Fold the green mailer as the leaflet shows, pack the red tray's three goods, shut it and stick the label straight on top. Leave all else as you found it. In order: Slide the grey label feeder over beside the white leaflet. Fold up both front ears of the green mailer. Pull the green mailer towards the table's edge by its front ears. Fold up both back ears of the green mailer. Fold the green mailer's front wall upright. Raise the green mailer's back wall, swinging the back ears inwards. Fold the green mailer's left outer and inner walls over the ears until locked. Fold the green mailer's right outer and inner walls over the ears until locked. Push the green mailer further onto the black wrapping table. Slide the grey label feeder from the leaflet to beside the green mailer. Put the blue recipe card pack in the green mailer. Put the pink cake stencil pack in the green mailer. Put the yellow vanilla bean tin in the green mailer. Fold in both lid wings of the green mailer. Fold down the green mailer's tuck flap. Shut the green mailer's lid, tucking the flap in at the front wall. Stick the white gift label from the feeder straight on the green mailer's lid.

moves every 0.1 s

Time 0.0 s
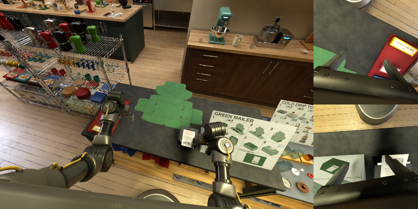C550 R569690321500600500401500511110e559646246 L445680366500600500401500511110e440635289

hold
R502490501506494495500 L498491506505503508500
R504474503514485488500 L495478515512508520500
R501465504519479485500 L496472516516512527500
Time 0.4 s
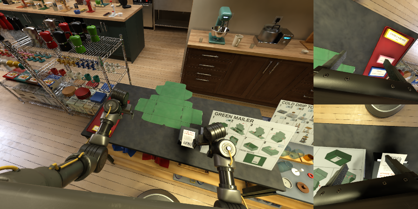C550 R570683322511598514401511497110e564647241 L444674370481597512404479517110e434634290

R496463506521476486496 L502474511518515527496
R490467508520473487500 L508478505518519525500
R483471510518471488500 L513481499517522523500
R477475511516469490500 L516483496516525520500
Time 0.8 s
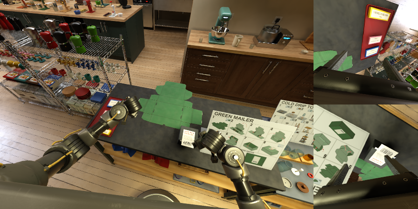C550 R565669326517587547413535465106e584645236 L448664372457577546426440531106e414628296

R474477510513468490500 L517483493514528517500
R475477508512468489500 L517481492512531516500
R479476507511468489500 L516479492509532515500
R487477506509470488500 L513478493505531513500
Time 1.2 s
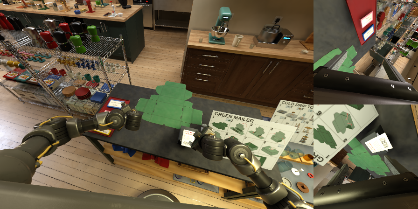C550 R555658329504575566444556439106e607635247 L455656368469558576461420545106e400612307

R493477506508473487500e540463541 L512479494502529512500
R497478505507477487500e537454549 L510481495501525511500
R500484504505484490500e523466535 L506486497500518508500
R502490504503491494500e509486513 L503492499499511505500
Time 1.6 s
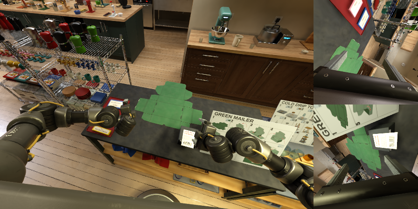C550 R554650330496569572474569433106e621620263 L458650366487553584489415552106e394597314

R501492503502494496500e503497502 L502494499499508504500
R501491502502494495500e501499499 L503493499500507504500
R502491502502494495500e502498499 L503493499500507504500
R501492502502494496500e505496499 L503495499499507504500
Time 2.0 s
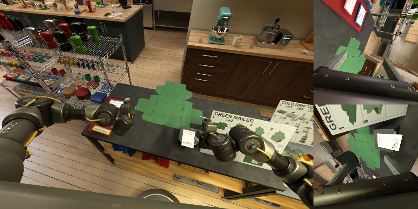C550 R555647332494567574485573433106e622619264 L459647365493553584500415553106e393592317

R497490504503493496500e511485509 L502495499499507504500
R495489504503493496500e520461529 L502495499499507503500
R500490502502494495500e525439544 L501495499499507504500
R503491501502493493500e518430547 L501494499498509505500
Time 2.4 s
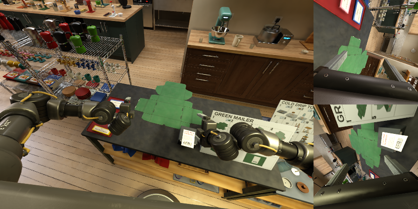C550 R554643332492564576497576435106e629604274 L459645365499554584511417554106e391587319

R503491502502492492500e509439540 L502494498498511507500
R501490502502491492500e503457528 L503493498498511507500
R500490501502490492500e499472517 L503493497497511507500
R498490501502489491500e497476515 L503493497497511507500e496485503
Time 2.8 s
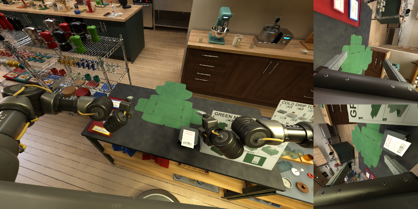C550 R554638333489563577515578439106e631584287 L461642364507558582529421554106e390580320

R494489502502484487500e491466524 L503492495496517511500e496472505
R490488503501478482500e485458530 L505490494493524516500
R489492503499475478500e478454533 L505492492490528519500
R490497502495475476500e473455531 L506493491489529519500
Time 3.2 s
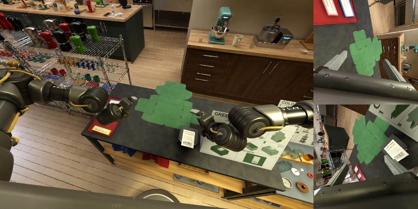C550 R549634334482567572554568451106e625568298 L463638361519569570564437544106e388568323

R495502502490476476500e472456527 L508495489488530518500
R500505502484479476500e472458523 L510495487487530517500
R504503502478483479500 L512496485485529515500
R503497503473486482500 L515496485483529514500
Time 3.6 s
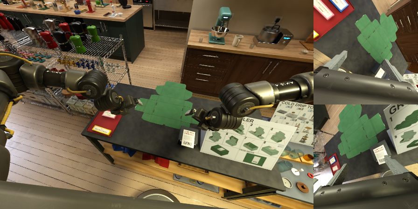C550 R550635335489588547585533459106e615551308 L467637355526586544591463519106e391556325

R500493504471485487500 L516498482481529514500
R495489506472482491500 L517496481480527514500
R494492505477480494500 L514494483480520515500
R497498502482480494500 L510493486482513517500
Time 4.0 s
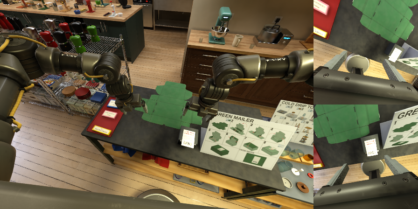C550 R548632337495599509597507476106e607541312 L473635348515598510599486492106e404547331

R500503500489485494500 L506493490487506516500
R501503500494490495500 L502495494493502512500e535483507
R500501499497495497500 L499497497497500507500e520488503
R499500499499498499500
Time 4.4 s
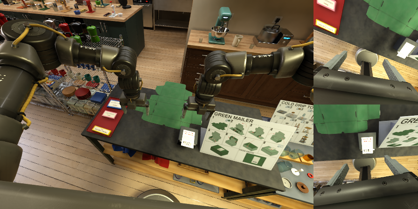C550 R548633337500600500599500489106e599540315 L474633345500600500599500489106e419540334

L499500499
hold
hold
B500500503
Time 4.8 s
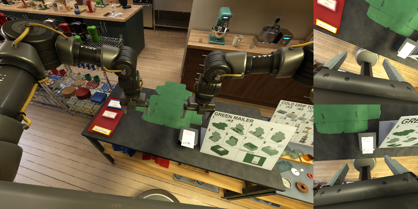C550 R548633337500600500599500489106e600540315 L474633345500600500599500489106e419540334

B500500509
B500500518
B500500528
B500500537
